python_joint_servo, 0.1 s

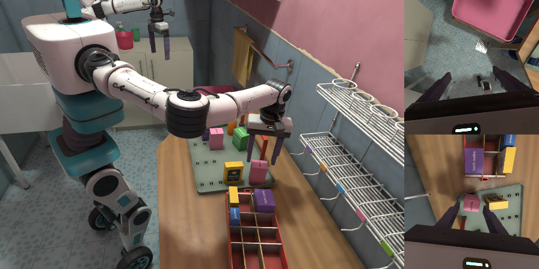R joints 100 85 -107 86 -89 83 140, 392 -564 119, 0 0 -100, -66 75 0, 71. L joints 96 44 -85 85 -87 99 -138, 521 257 226, 0 0 -100, 0 -100 0, 128. Torso joints 387. Base. Camera -160 -888 687, 52 60 -61, 76 -65 2
right.servo_j([1.738, 1.489, -1.861, 1.504, -1.547, 1.450, 2.438])
right.gripper.move(0.071)
left.servo_j([1.669, 0.760, -1.487, 1.485, -1.512, 1.727, -2.408])
left.gripper.move(0.128)
torso.move(0.387)
base.move(0.000, 0.000, 0.000)

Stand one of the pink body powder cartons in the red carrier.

right.servo_j([1.738, 1.489, -1.861, 1.505, -1.547, 1.451, 2.448])
